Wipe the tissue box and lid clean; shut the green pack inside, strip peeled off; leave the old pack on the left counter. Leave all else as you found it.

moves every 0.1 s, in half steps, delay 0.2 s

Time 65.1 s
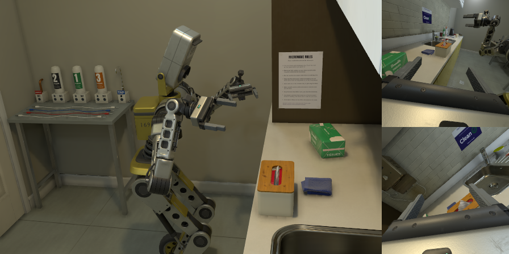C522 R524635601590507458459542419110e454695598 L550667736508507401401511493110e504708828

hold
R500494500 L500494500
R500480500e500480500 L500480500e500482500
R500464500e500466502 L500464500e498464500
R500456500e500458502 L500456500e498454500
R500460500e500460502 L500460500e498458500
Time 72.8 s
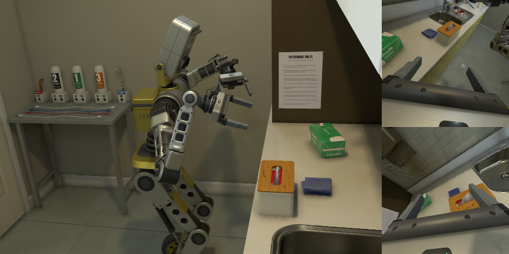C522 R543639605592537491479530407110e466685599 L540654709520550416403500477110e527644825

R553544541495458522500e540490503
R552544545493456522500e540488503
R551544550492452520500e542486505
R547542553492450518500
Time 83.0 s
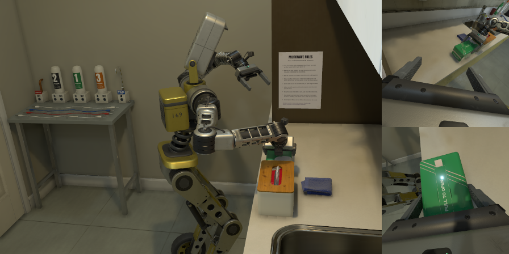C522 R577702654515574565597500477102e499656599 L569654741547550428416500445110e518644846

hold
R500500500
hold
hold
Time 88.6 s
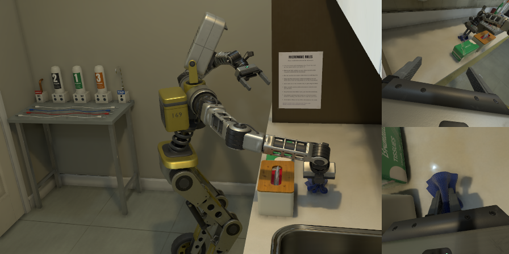C522 R604714608513584552597499477017e530656602 L569654741547550428416500445110e518644846

hold
R500482498
R500440498
R500404500
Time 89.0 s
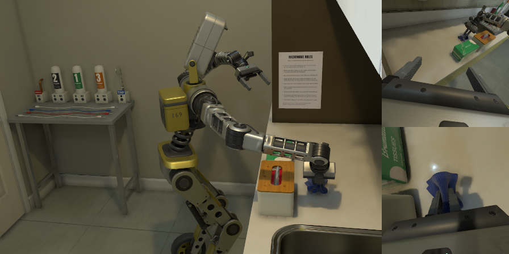C522 R604712608513585552597500477016e530656602 L569654741547550428416500445110e518644846

R498390500
R497392505
R497396515
R493408539501498498500
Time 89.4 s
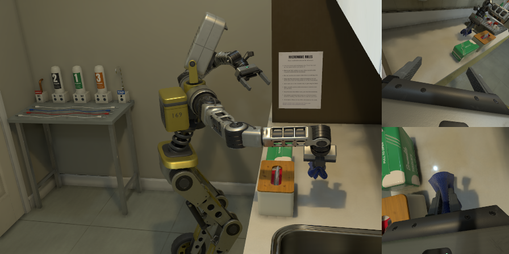C522 R604691608513585551597500477016e529654602 L569654741547550428416500445110e518644846

R487430567503496495500
R482454588504496493500
R480478601504498493500
R479490605506498492500
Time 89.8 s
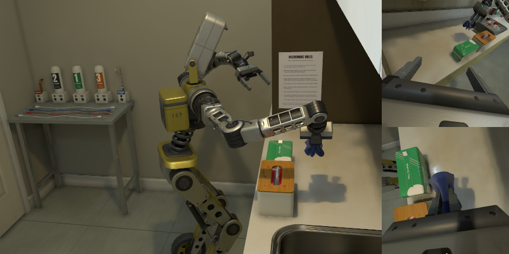C522 R602675621514584552598497478016e526652601 L569654741547550428416500445110e518644846

R480494607506496492500e478504493
R480494607506496492500e486506495
R480494607504498493500e493504496
R479494605504498493500e500500498
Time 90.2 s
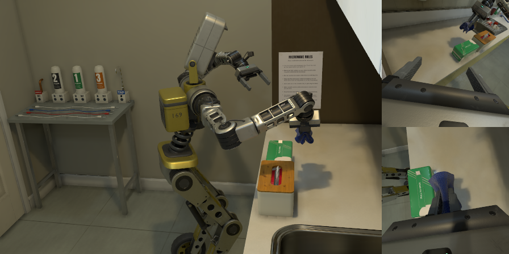C522 R597673643518581555598492480016e521653600 L569654741547550428416500445110e518644846

R479494605506496492500e506498499
R480494607506496490500e515498501
R480494607504496491500e524498505
R479494605504496491500
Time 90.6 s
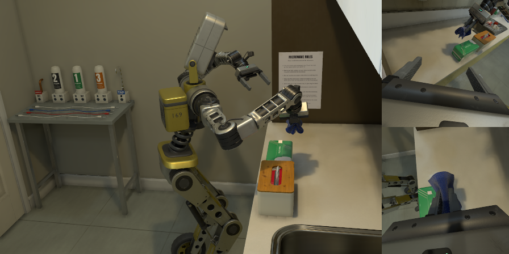C522 R593672666522578558597488481016e522653600 L569654741547550428416500445110e518644846

R479492605504496491500
R479492605504498493500
R479492605506498492500
R479494605506496490500e562486529
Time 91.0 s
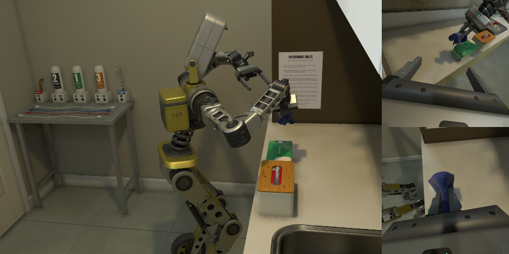C522 R588671689525576561597483482016e532652603 L569654741547550428416500445110e518644846

R477494606504496491500
R480508597504498491500
R484532582503498493500
R488536554503498495500
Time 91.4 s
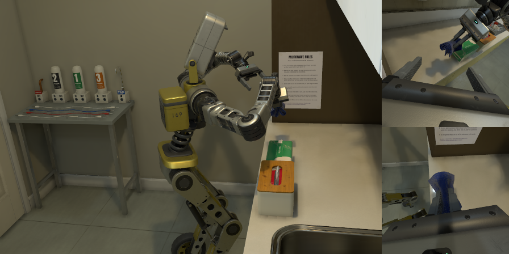C522 R584670711528572563596478483016e546649610 L569654741547550428416500445110e518644846

R493518524
R499504504
hold
hold
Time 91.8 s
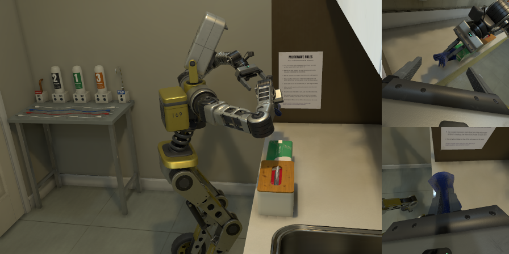C522 R582675718528571565596477483016e552650614 L569654741547550428416500445110e518644846

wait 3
B499500501
B498500506
R500500500499498496500 B496500515
B493500525
R499500502 B490500535
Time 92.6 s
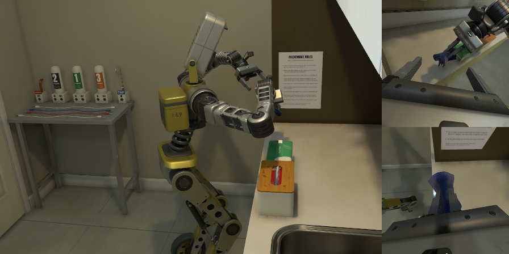C522 R582675719528571565596477485016e553650615 L569654742548550428417500444110e514644846

B487499544
L499500502 B485499552
B483499559
B481499565
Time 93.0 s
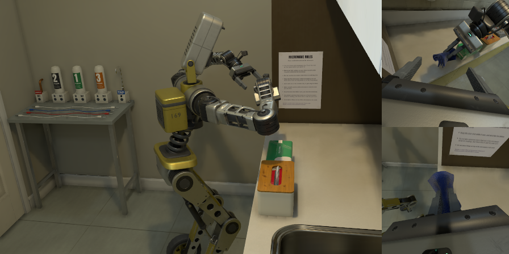C522 R578675728522571567597475494016e559650620 L563654749555550433422500437110e501644848

B480499571
R498498500500498500500 B479499575
B478498579
B477498581
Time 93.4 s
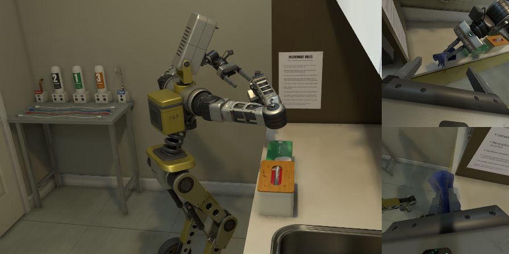C522 R566675746507570571596475515016e572650639 L547654763568550446438500421110e460644845

R500500500 B476498583
B476498582
R500502500498498500500 B477498581
B478499578
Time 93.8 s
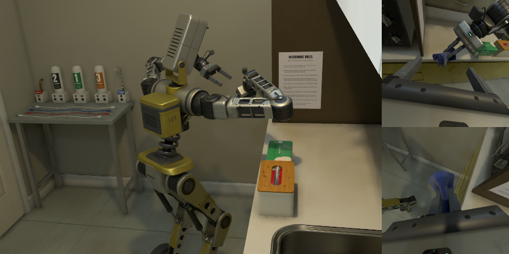C522 R549675763490570570589475538016e581650660 L526654775579550464459500409110e421644833

R500500500 B479499575
B480499570
B482499564
B484499558
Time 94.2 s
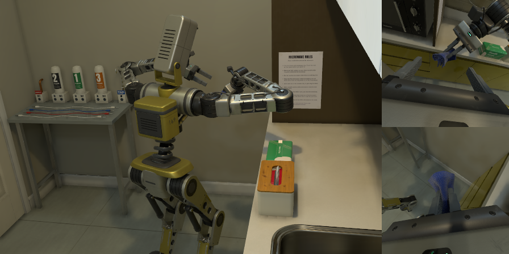C522 R530675774474571565578476558016e584650682 L504654780585550484481500402110e390644813

B486499550
B488499542
R501500498 L502500500 B490500533
B493500524
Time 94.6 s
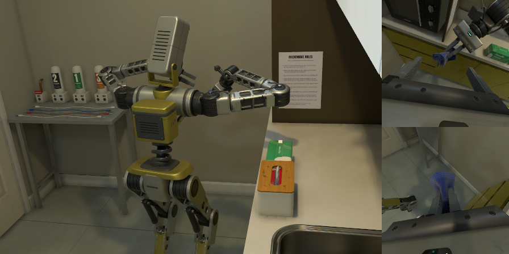C522 R515675779463571560568476570016e583650696 L488654781587550498497500400110e371644796

B496500514
R502502500 L502500500 B497500505
B493500500
R500500498 B483500499
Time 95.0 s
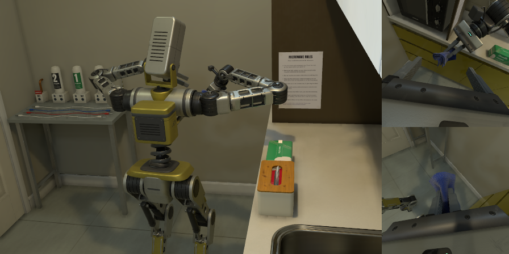C522 R509675780460571558563476574016e583650700 L483654781586550503504500400110e366644790

B471500500
B460500501
B452500501
B445500500
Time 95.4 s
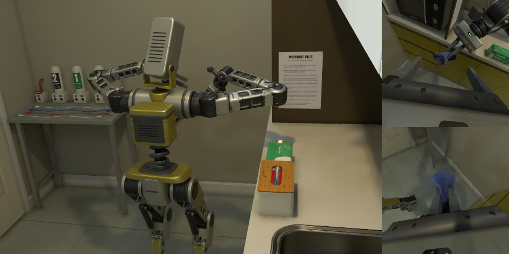C522 R506675772460571558563476574016e579650689 L480654772586550503503500400110e363644780

B439500500
B434500500
B432500500
L500500500 B432500500
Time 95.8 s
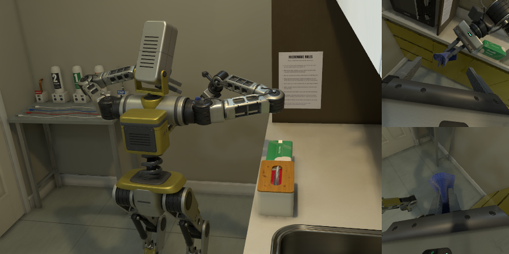C522 R498675749460571558563476574016e571650665 L472654749586550503503500400110e354644756

B434500500
B438500500
B443500501
B450500501
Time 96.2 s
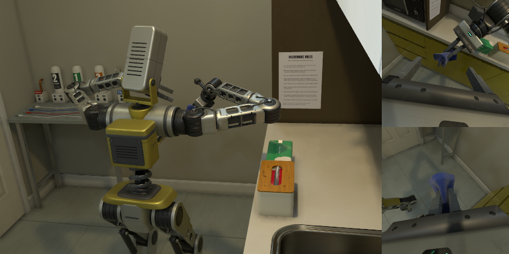C522 R489675721460571558563476574016e562650638 L463654722586550503504500400110e345644729

B459500500
B468500500
B479500500
B490500500
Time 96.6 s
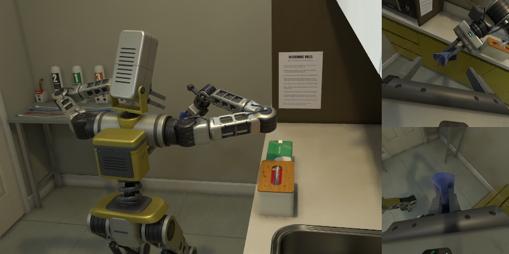C522 R483675703460571558563476574016e557650623 L457654704587550503504500400110e340644714

B498500497
B500500492
B500500484
B500500476
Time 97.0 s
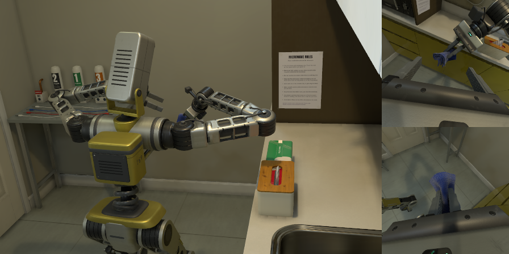C522 R482675698460571558563476573016e555650617 L456654699586550503503500400110e340644709

B500500468
B500500461
R502500500500500500500 B499500454
L502500500 B499500448
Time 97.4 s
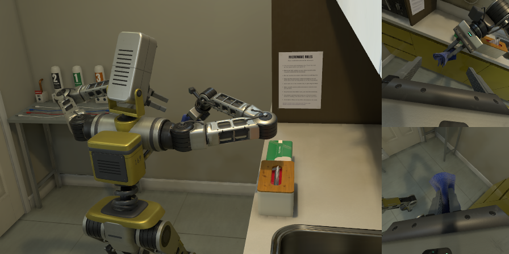C522 R488675693464571561569476569016e555650605 L462654696586550496495500400110e348644717

B500500442
R500500500500502500500 B500500436
L500500500 B500500431
B500500427
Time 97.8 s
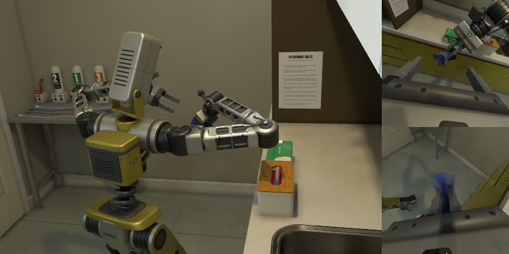C522 R500675682474571566579476557016e551650583 L475654689585550482479500402110e367644728

R501500498 B500500423
R502500500502504501500 B500500420
B500500418
R500500500500502500500 B500500416
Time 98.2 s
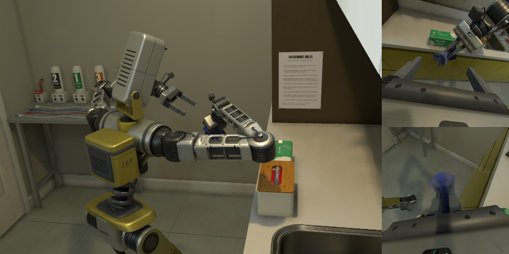C522 R513675663490571570589476538016e540650555 L490654676579550464458500409110e394644738

L500500500 B500500415
R500498500500502500500 B500500415
B500500416
B500500417
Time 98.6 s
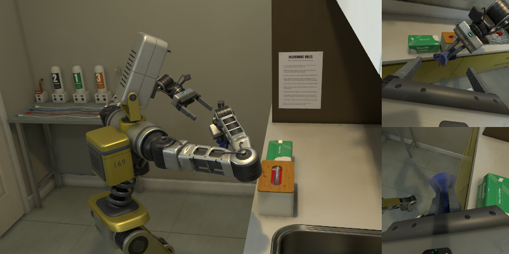C522 R522675640508571570596476514016e522650528 L503654658567550445437500423110e426644742

B500500419
B500500422
B500500425
B500500429
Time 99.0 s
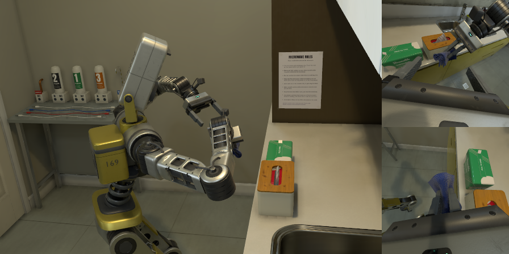C522 R525675615525571566596476489016e498650507 L511654637552550431420500440110e456644738

B500500434
B500500440
B500500445
B500500451
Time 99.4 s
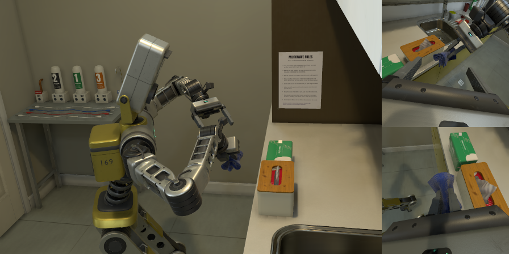C522 R523675595538571560592476470016e475650494 L514654619536550422409500458110e480644729

B500500458
B500500465
L500500502 B500500473
B500500480
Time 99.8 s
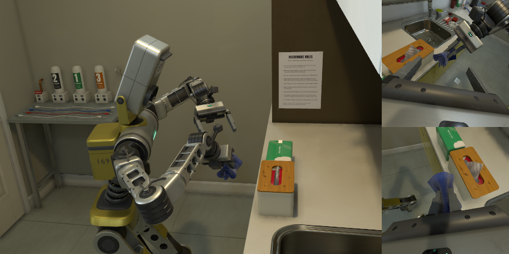C522 R519675581546571554587476457016e458650489 L513654606525550417404500471110e495644721

R500500502 B500500488
L500500502
hold
hold
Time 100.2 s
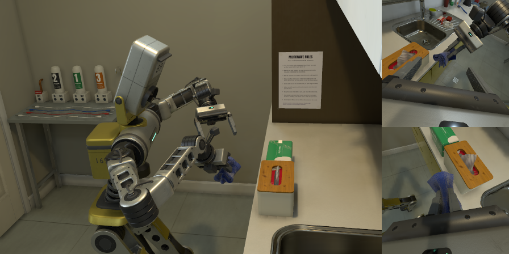C522 R517675576549571551585476453016e453650488 L513654602521550416403500476110e499644718

hold
hold
R500500500
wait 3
R508530515493498489500 L528508496507488504500
R515562529487494478500 L556514493513476511500
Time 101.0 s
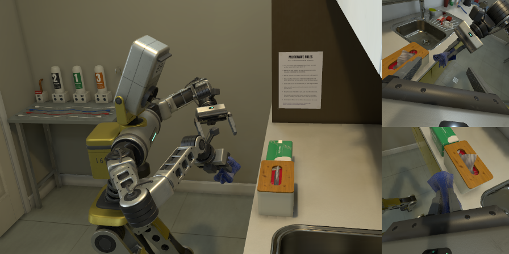C522 R517675577549571551585476453016e454650488 L513654602521550416403500476110e498644718

R519574539486492475500 L570516490515470513500
R519572539485492473500 L568518490515470513500
R517572537485490471500 L566518491515470513500
R515572538485490471500 L566518493515470513500
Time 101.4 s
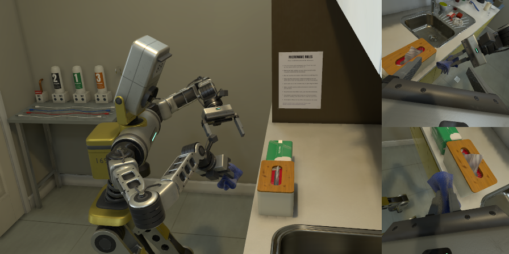C522 R520687583556568548583461460016e462656491 L524657601530559425408496460110e504640711

R515570538483492473500e542552531 L564516493515470513500e519474450
R514564534485492473500e538550532 L564516493517470512500e521472450
R509538522492494481500e519534520 L564516493517470512500e520478444
R504512507496498493500 L564518493515470513500e518482444
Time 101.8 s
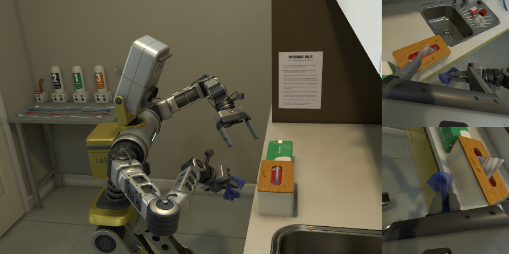C522 R523703591565561545575441470015e471667497 L538661599538571440420493440110e509636700

L562516494515470513500
L562516494515470513500
L562516492515470513500
L562518494515470513500
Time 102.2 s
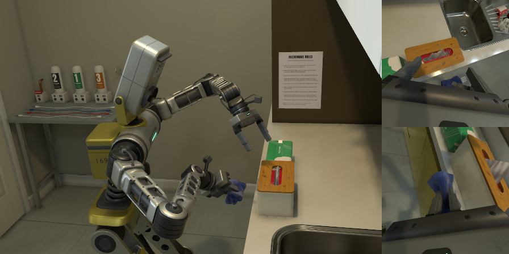C522 R524706593567559544573437473015e472669498 L552664598542581459436494423110e512632688

L556522495515470511500
R500500500499500496500 L550532494515474511500
L543556492510484506500
L539578489
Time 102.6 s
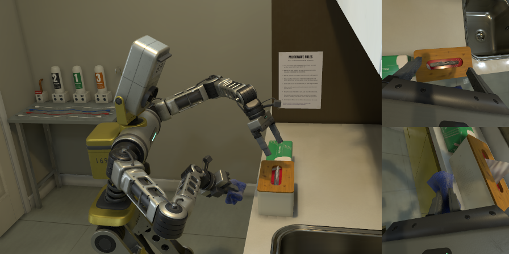C522 R524706593568559544573437473015e472669498 L564669596541588477455498411110e515631673

L529580491500498500500
L517568492
L509554496
L505540497
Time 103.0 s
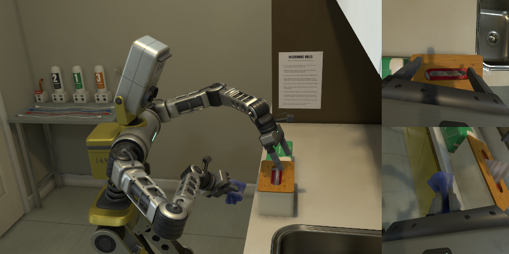C522 R524706593568558544572436473015e472669498 L571684594539590482459500409110e517639668

L502522500
hold
hold
R520496471
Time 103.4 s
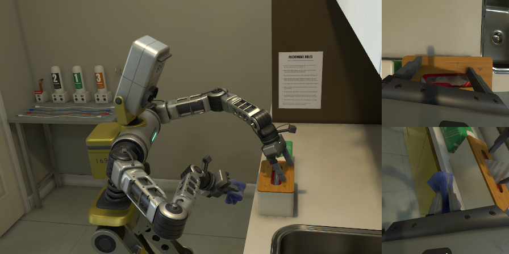C522 R524706593568558544572436473015e472669498 L572691594540590482459500409110e517642668

R540490441
R548486431
R547488436
R545494446
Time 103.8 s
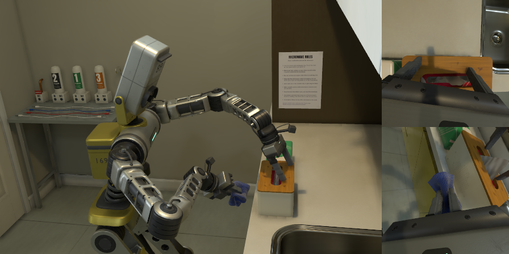C522 R529705585568558544572436473015e465665493 L572691594540590482459500409110e517642668

R539498466
R530498514
R523498556498502499500e563504534
R520498577e577512548
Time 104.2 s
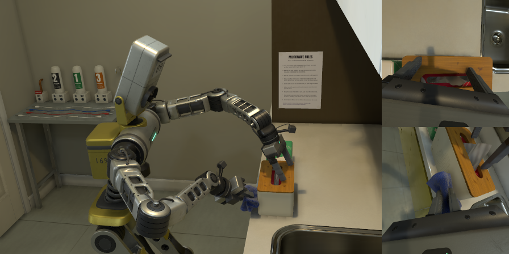C522 R538704576568558544572436473015e464662492 L572691594540590482459500409110e517642668

R519496582e574516553
R519498580
R519498580
R519498580
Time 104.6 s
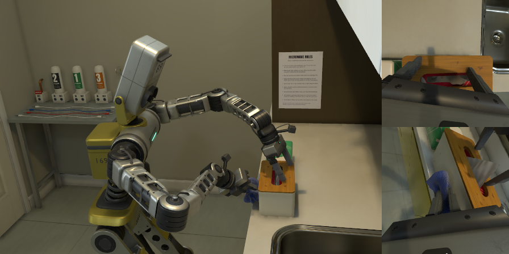C522 R542703593568559543572436473015e480665503 L572691594540590482459500409110e517642667

R521496579
R521496579e551504568
R521498579e547498571
R521498579e542500572
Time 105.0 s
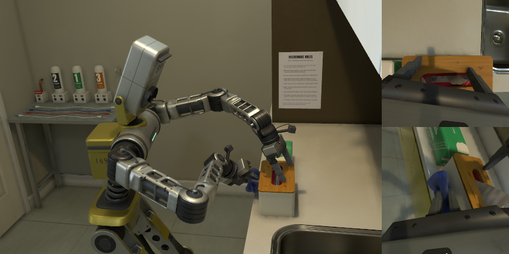C522 R545703610568559543572436473015e492667518 L572691594540590482459500409110e517642667

R516496568e531504565
R504490518
R493486461
R486484429
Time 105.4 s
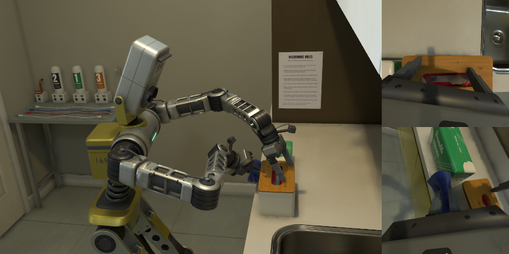C522 R549702625568559543572436473015e498667529 L572691594540590482459500409110e517642667

R487486435
R499494486
R511504539
R516508568
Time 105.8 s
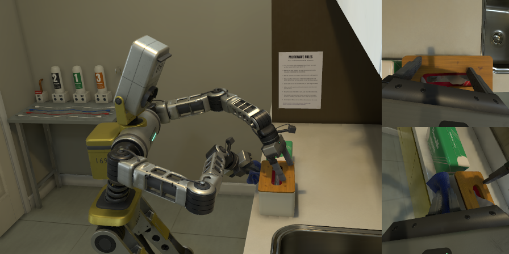C522 R546699613569558543572436473015e493666520 L572691594540590482459501409110e517642667

R515508562
R503516514e505504511
R493524463
R487528433
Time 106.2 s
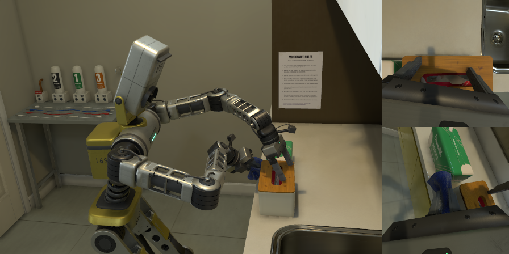C522 R549700625569559543572436473015e498667529 L572691594540590482459500409110e517642667

R488528441
R499522488
R509516539
R515512566
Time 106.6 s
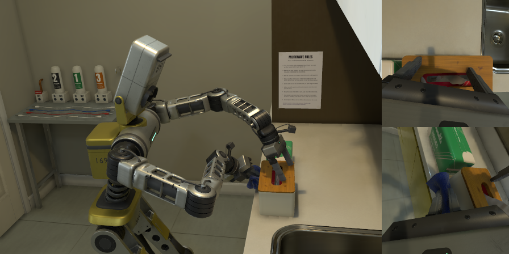C522 R546706614569558543572436473015e493670521 L572691594540590482459501409110e517642667

R514510560
R504506507
R491502451e480490451
R483498420
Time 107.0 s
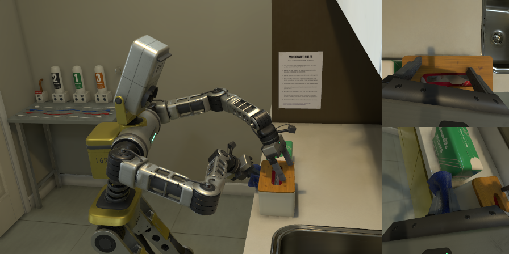C522 R549708625569559543572436473015e497673530 L572691594540590482459500409110e517642667

R483498418
R483500418
R483500418
R483498418
